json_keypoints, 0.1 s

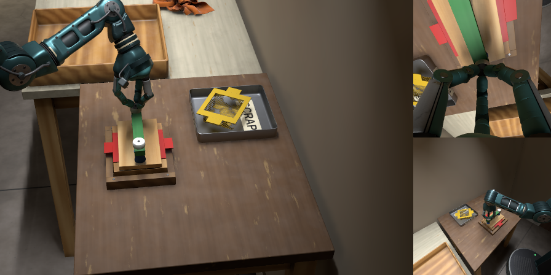R 568 -81 133, 1 1 -100, -16 99 1, 9, tips 0 -14 153, 11 6 151, -11 6 152. Base. Camera -142 -1124 1061, 52 56 -64, 75 -66 2
{"arm": {"points": [566.5, -82.0, 253.2, 570.1, -95.7, 133.1, 565.3, -66.6, 133.3], "thumb": [0.0, -13.9, 152.8], "index": [10.6, 6.1, 151.4], "middle": [-11.1, 6.4, 151.5]}, "base": [0.0, 0.0, 0.000]}

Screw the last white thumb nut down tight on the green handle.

{"arm": {"points": [567.7, -80.3, 245.1, 563.0, -95.4, 125.1, 573.6, -65.7, 125.1], "thumb": [0.0, -13.8, 152.6], "index": [12.2, 6.6, 153.0], "middle": [-12.1, 7.4, 153.5]}}
